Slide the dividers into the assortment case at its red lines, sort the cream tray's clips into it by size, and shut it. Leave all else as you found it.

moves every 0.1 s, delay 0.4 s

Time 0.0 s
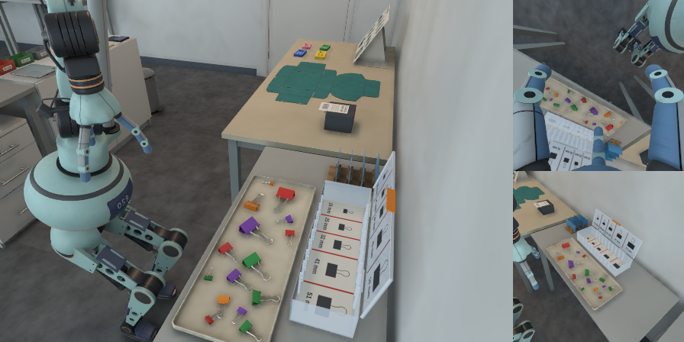C536 R420606412499600500523500597142t500418647i571541647m429541647e384530489

hold
B503501500
B512504500
B524508500
B537511500
B547514500
B554517501
B559519501
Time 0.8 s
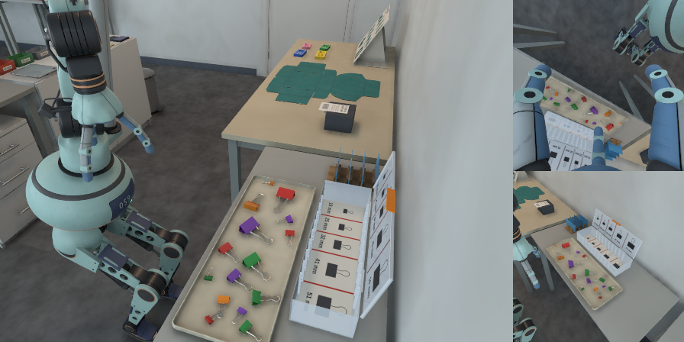C536 R423606412500600500523500597142t500418647i571541647m429541647e386530489

B561519500
B559518500
B558518500
B552516500
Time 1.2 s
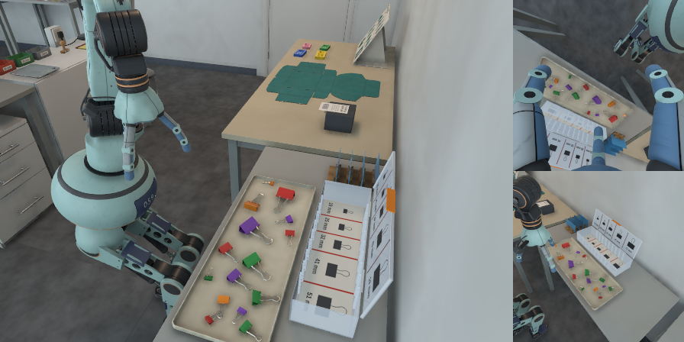C536 R446606414499600500523500597142t500418647i571541647m429541647e406530491

B544514500
B535511501
B523507501
B512503500
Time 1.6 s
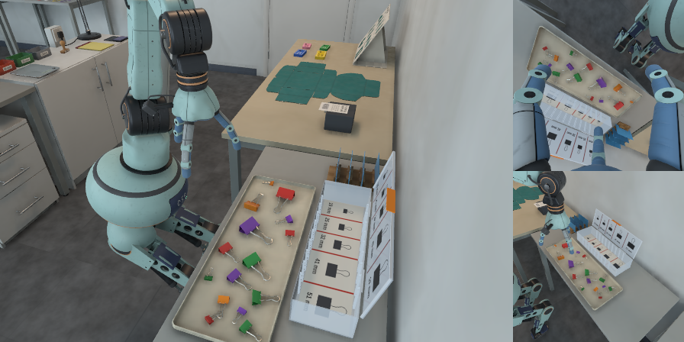C536 R473606416499600500523500597142t500418647i571541647m429541647e434530493

hold
hold
hold
hold
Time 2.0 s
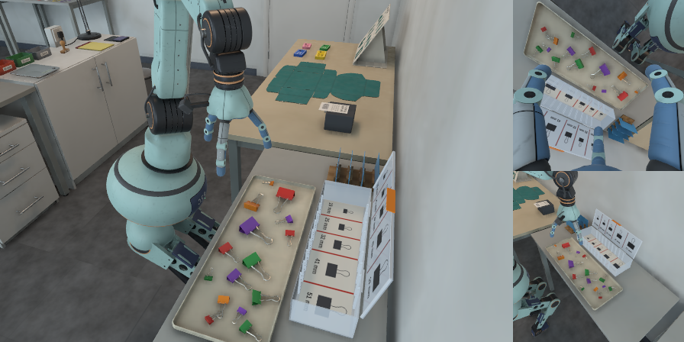C536 R488606417499600500522500597142t500418647i571541647m429541647e450530494

hold
hold
R502501502500501500500t500501500i499500500m501500500
R511506510500506500500t500512500i490494500m510494500
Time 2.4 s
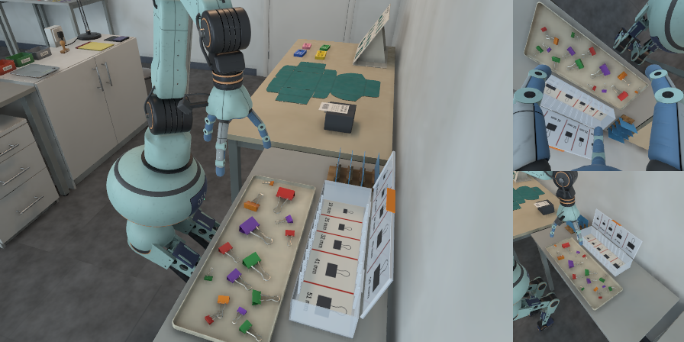C536 R487606417499600500522500597142t500418647i571541647m429541647e451530494

R521512519500512500500
R528515525500515500500t500510499i491495499m509495499
R531518529500517500500t500507499i491495499m509495499
R532519530500519499500t500506500i490495500m510495500
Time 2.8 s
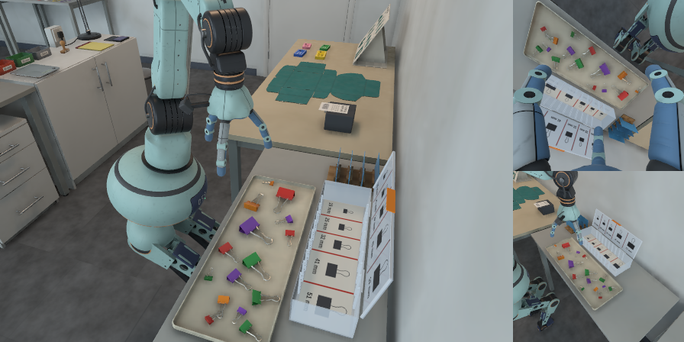C536 R490607419499600500526500596140t500422647i568539647m433539647e451530494

R533519530501519499500t500505500i490494500m510494500
R532518529501518499500t500506500i489494500m511494500
R533519530501518499500t500507500i490494500m510494500
R533518531501519499500t500508500i490494500m510494500
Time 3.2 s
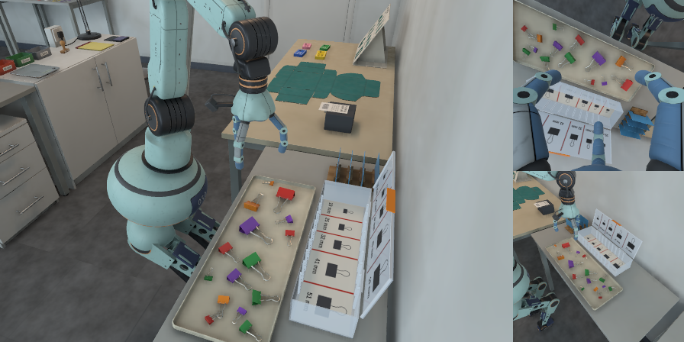C536 R501613429499600499546501589115t500434646i556532646m444532646e449530494

R533518530501519499500t500509500i490494500m510494500
R532518529500518500500t500509500i490494500m510494500
R533519530500519500500t500509500i490494500m510494500
R533519530501519499500t500511500i490494500m510494500
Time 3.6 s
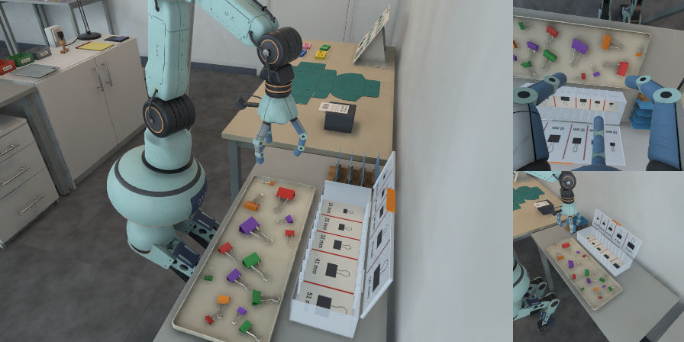C536 R515621442499600500569501572090t500442646i544525647m456525647e450530491

R532519530501518499500t500512500i490494500m511494500
R532519529501518499500t500512500i491495500m509495500
R533519530501519499500t500512500i495497500m505497500
R533519530500519499500t500512500i496498500m503498500
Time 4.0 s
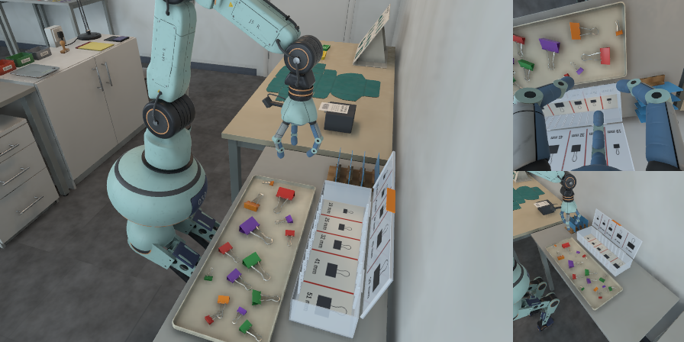C536 R529629454499600499586502550064t500453647i532518647m468518647e457531487

R533519529500518499500t500503499i494497498m506497498
R533519529501518499500t500513495i481489491m519489491
R533519530501519500500t500505499i495497498m505497498
R532518529501519500500t500513496i488493494m512493494
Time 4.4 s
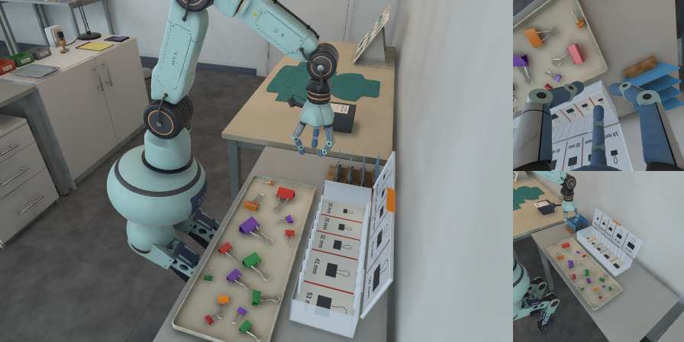C536 R543637467499600500597501525040t500468647i523513647m478513647e468535485

R531518529500518499500t500497502i507504503m493504503
R528517527500516499500t500496503i510506505m490506505
R524514522501514499500
R514508512501508499500
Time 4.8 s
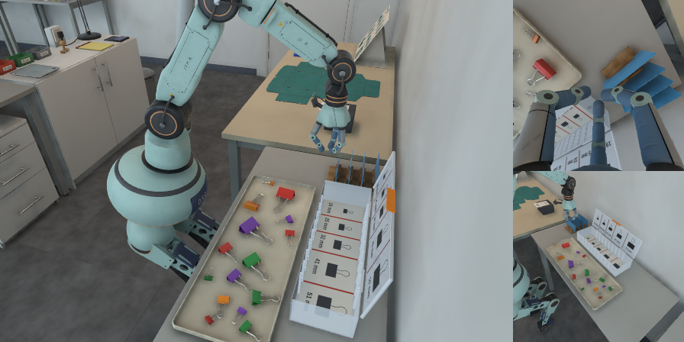C536 R558645480499600500600501497016t500479644i511507642m489507642e481541486

Rt500499500
Ri501500500
R499500499500500500500m499500500
hold
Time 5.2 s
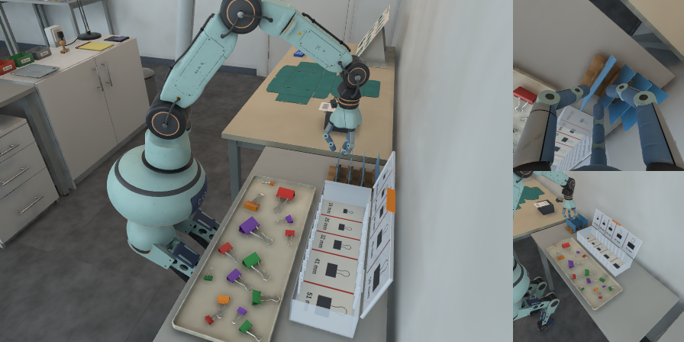C536 R569652491500600500597500475030t500476647i519511647m481511647e493548489

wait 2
R497508495t500505500i495497500m505497500
R495517491500501500500
R497521493t500505500i495497499m505497499
R499520498t500505500i495497499m506497499
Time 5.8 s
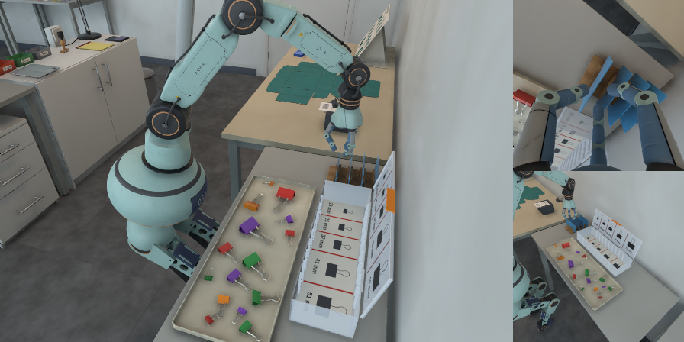C536 R569652491500600500597500474032t500476646i521512647m479512647e494549489

R500513500t500505500i495497500m505497500
R500505500t500505500m504498500
Rt500505500i496498500m504498500
Rt500505500i495497500m505497500
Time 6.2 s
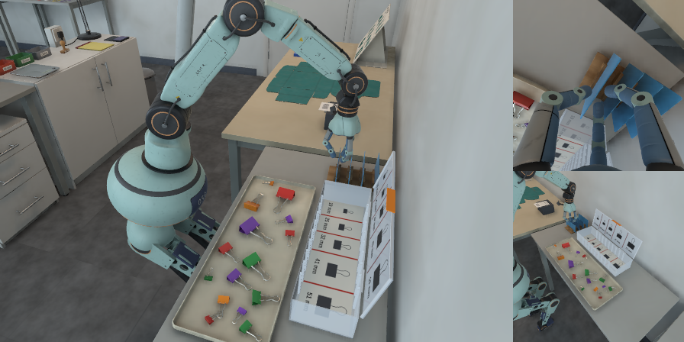C536 R568658488500600500596500473022t500481646i516509647m483509647e495550488

Rt500505500
Rt500505500i495497500m505497500
Rt500499500i499500500m505497500
Rt500507497i491495495m509494495
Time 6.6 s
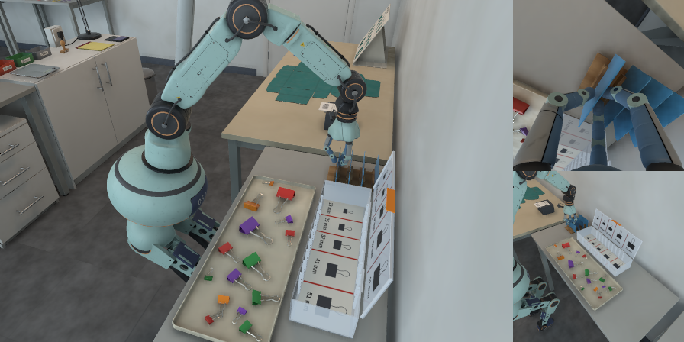C536 R568662488500600500596500473011t500487647i512507647m488507647e496551488

Rt500520487i477486481m523486481
Rt500530478i466480466m533480465
Rt500532476i464479462m535479461
hold
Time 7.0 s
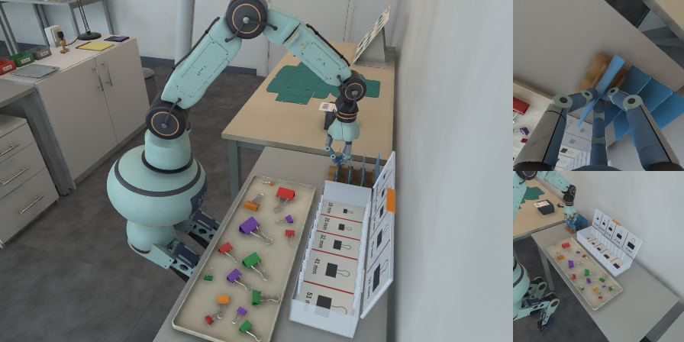C536 R568661488500600500596500473003t500489648i508505648m493505648e496551488

R500498500
R500489500
R499479500500499500500
R499474500500493500500
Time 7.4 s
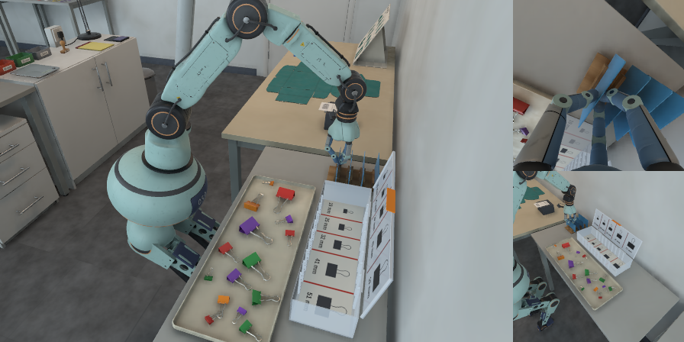C536 R568662488500600500596500473000t500492646i505504645m495504646e496551488

R500475500499486500500
R501476500499483499500
R500477499499481499500
R498480496499481500500
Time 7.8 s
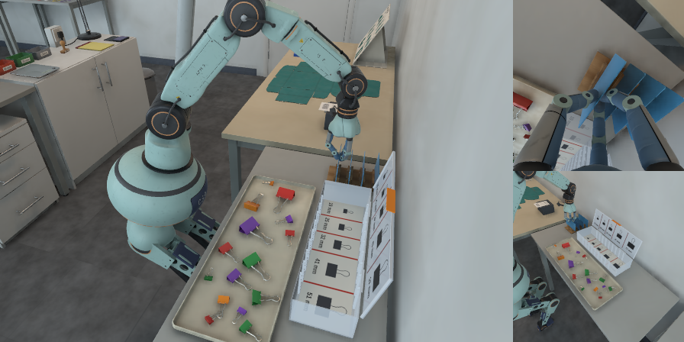C536 R568657488500600500597500474000t500492646i505504645m495504646e494549488

R498485492499482500500
R497489487500482499500
R495493483500482499500
R494497480499482499500
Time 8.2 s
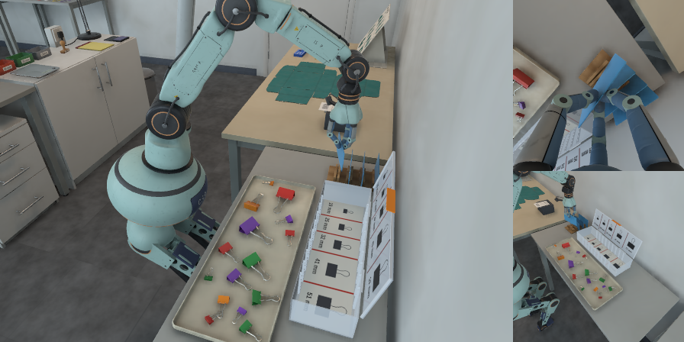C536 R568646488501600499600499498000t500492646i505504645m495504646e490546489

R494500478499482499500
R494501477499482500500
R494501476499482500500
R494501476499482499500
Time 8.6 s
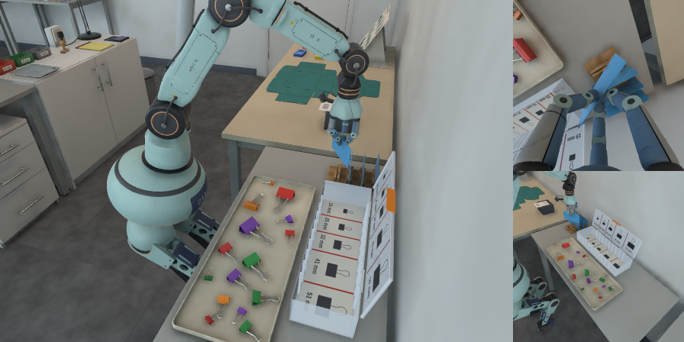C536 R566641483502600499597498525000t500492646i505504645m495504646e486544487

R495500476499482499500
R497500476498482499500
R499501476498482499500
R500501476499482499500
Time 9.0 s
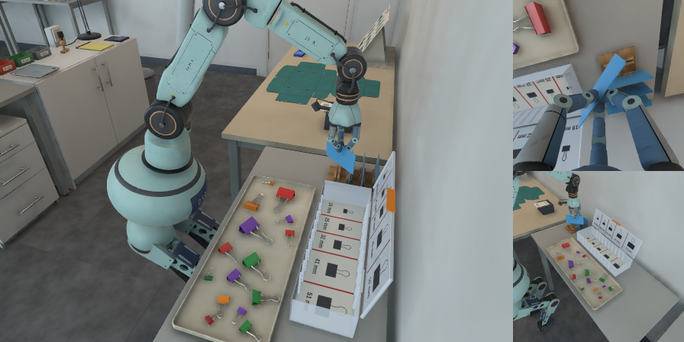C536 R564641473503600499586498551000t500492646i505504645m495504646e484543485

R501500476499482499500
R501500475499482500500
R502500475499482500500
R503501475499482499500
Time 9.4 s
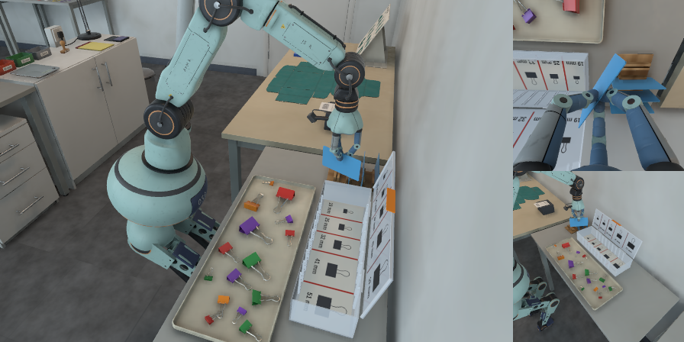C536 R562642461505600499567497575000t500492646i505504645m495504646e483543481

R502501475499483499500
R500501473499488499500
R498502475
R499502484499499500500
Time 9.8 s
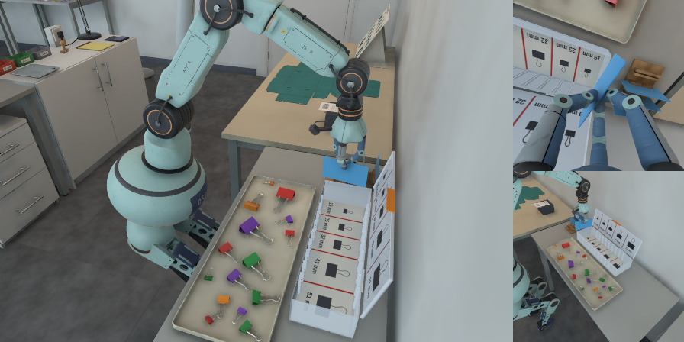C536 R563642452506600500547498588000t500492646i505504645m495504646e485544478

hold
R500500500
hold
hold
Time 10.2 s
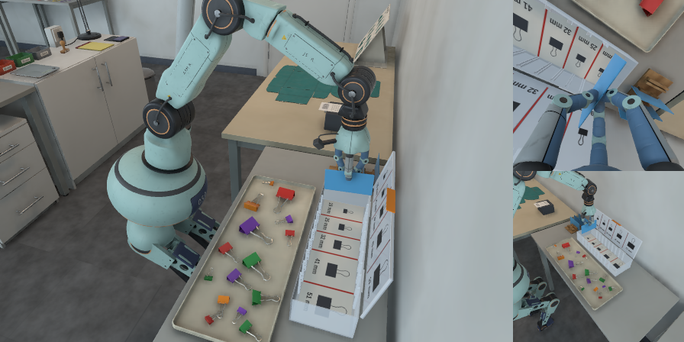C536 R563642441507600500531498595000t500492646i505504645m495504646e486546474

R498501498498500501500
R496503496497500502500
R496505497
R498507499
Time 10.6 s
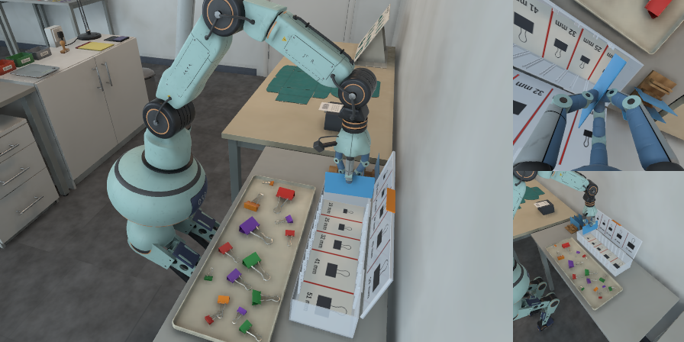C536 R563642439507600499531498595000t500492646i505504645m495504646e487546473

R498505500
R498503501
R501504500501499503500
R504506499502499507500
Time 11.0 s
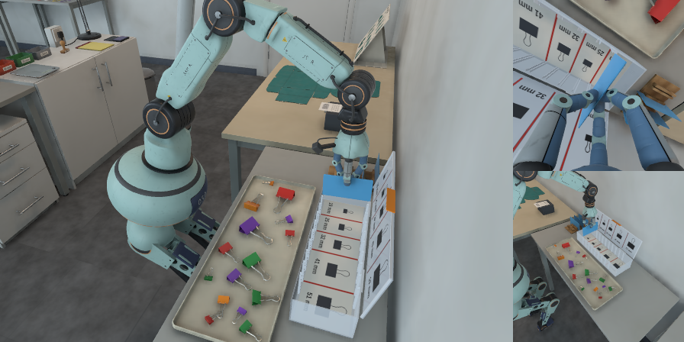C536 R561644438505600497531501595000t500492646i505504645m495504646e487546473

R504510499
R502512499
R500518500
R500525500
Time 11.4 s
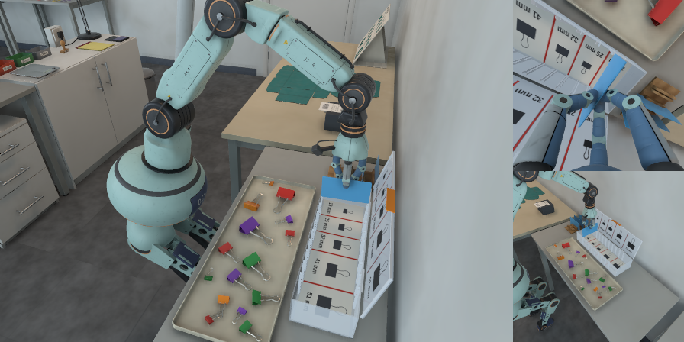C536 R561646438502600498530501595000t500492646i505504645m495504646e488547473

R501527500
R500523500
R500516500
R500512500
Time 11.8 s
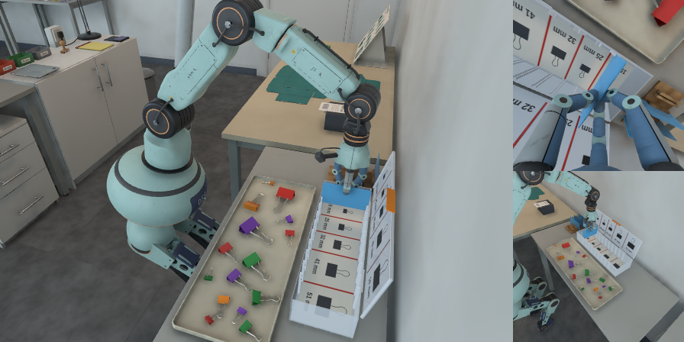C536 R562653438499600499530502595000t500492646i505504645m495504646e492551471

R500509500
R500506500
Rt500530477
R500503500
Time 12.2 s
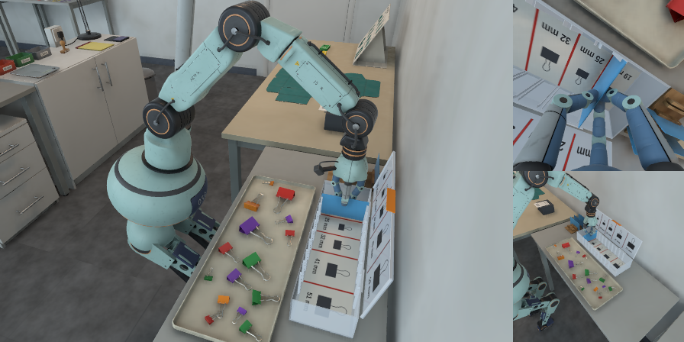C536 R562662438499600499530502595000t500492646i505504645m495504646e495554470

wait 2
Rt500516490i480488484m520488484
Rt500500501i499500500m501500500
Rt500498500i502501500m498501500
Rt500496500i503502500m497501500
Rt500490500i509504500m491505500
Rt500483500i512506501m487506500
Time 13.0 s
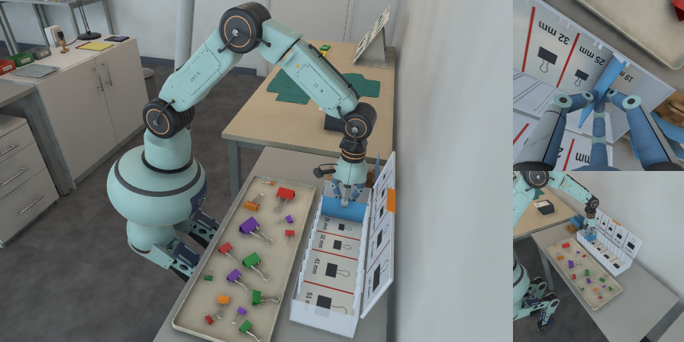C536 R562663438499600498530502595000t500492646i506505646m495505646e496555469

Rt500488500i511505501m488506500
Rt500495500
hold
Ri502501500
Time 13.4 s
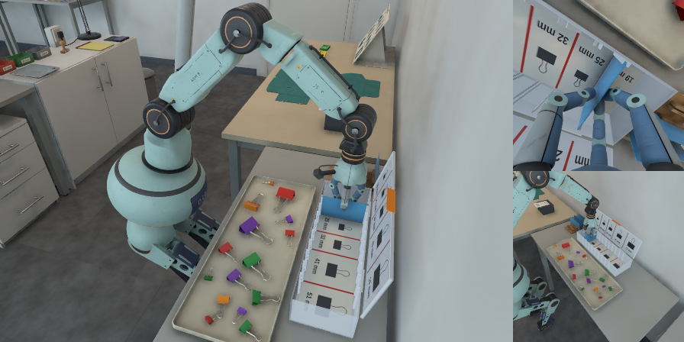C536 R562664438499600499530502595013t500484646i511508646m489508646e496555469

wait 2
R500491500
R500475500
R500468503500502500500
R502474507500506501500
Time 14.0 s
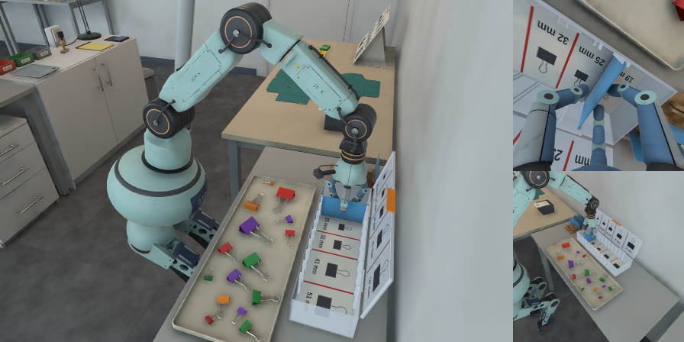C536 R562664438499600499530502595032t500475646i520512647m479513646e496555469

R505484512500511501500
R506493516501515500500
R506498519501518500500
R506500520500519500500
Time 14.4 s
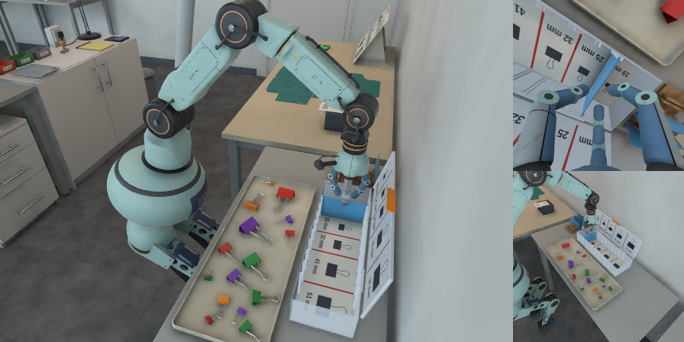C536 R562655438499600498531502595033t500475646i521512647m479513646e493552471

R507501521500519500500
R507501521500519500500
R507501521500519500500
R507501521501520499500
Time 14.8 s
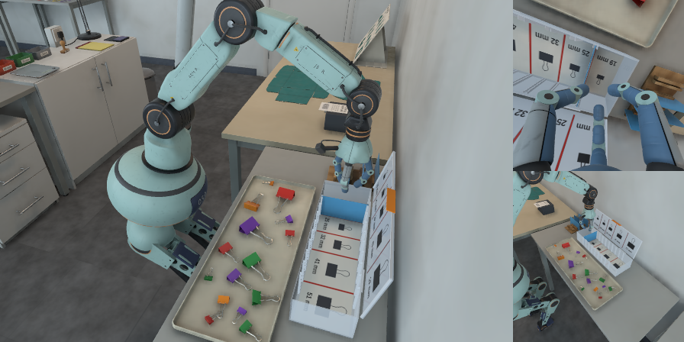C536 R564651445499600499551501586033t500475646i521512647m479513646e493551474

R506501521501520499500
R506500522500519500500
R507500522500519500500
R507501521501519500500
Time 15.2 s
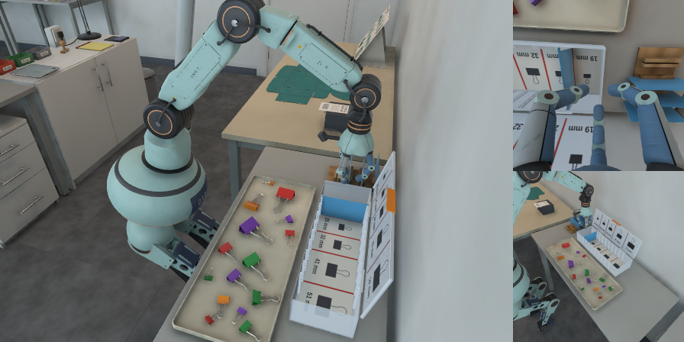C536 R567651454498600499573502568033t500475646i521512647m479513646e494551477

R507501521501520500500
R507501521500520500500
R507501520500519499500
R507501521500519499500
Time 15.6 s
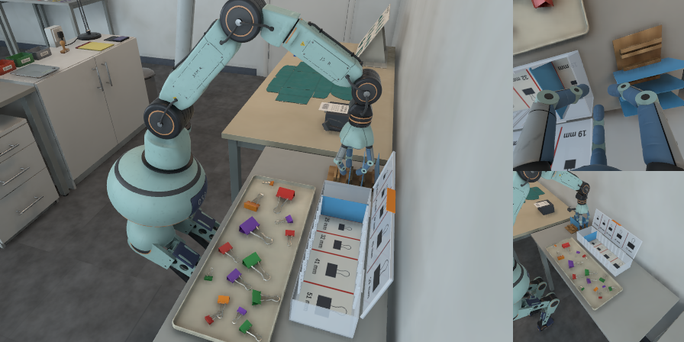C536 R570651463499600499590501544033t500475646i521512647m479513646e495551480

R506501521501519500500
R506501522501519500500
R507500522500519500500
R507500521500519500500
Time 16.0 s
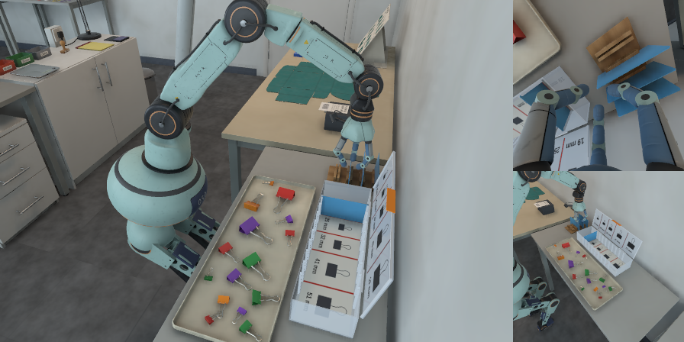C536 R573652472499600500599501516033t500475646i521512647m479513646e497552483

R505500516500515500500
R502500507
R500500502501502500500
hold
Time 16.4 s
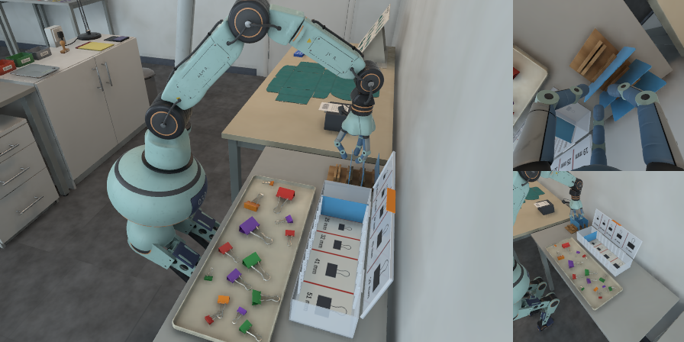C536 R576652481500600500599500487033t500475646i521512647m479513646e498553486

hold
hold
R500510500t500505500i496497500m503498500
R500519500
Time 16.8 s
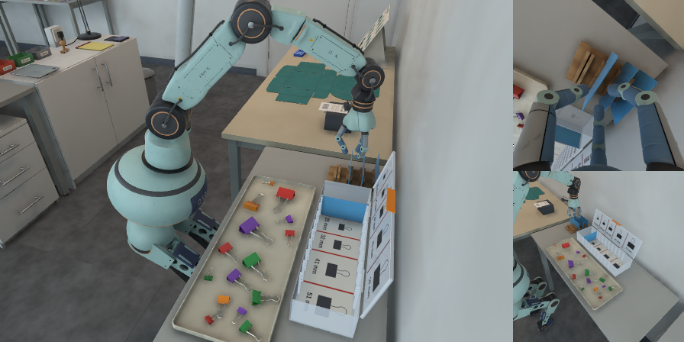C536 R578652486500600500596500473033t500475646i521512647m479513646e499554488

R500522500t500505500i496497500m503498500
R500519500t500505500i495497500m503498500
R500511500500501499500t500504500m503498500
Rt500505500i495498500m503498500
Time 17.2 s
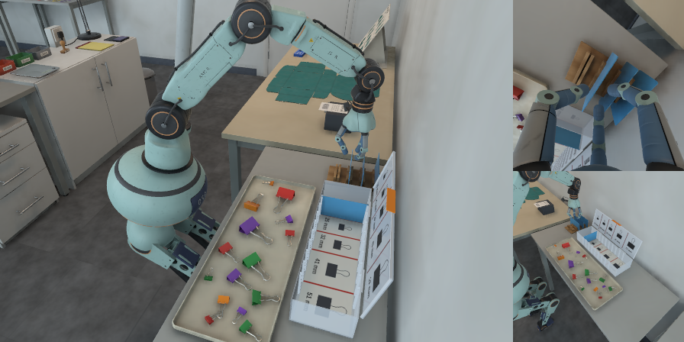C536 R578654486500600500596501473031t500477646i520512647m480512646e500554488

Rt500505500i495497500m503498500
Rt500505500i495497500m504498500
Rt500505500i495497500m504498500
Rt500505500i495497499m504498500
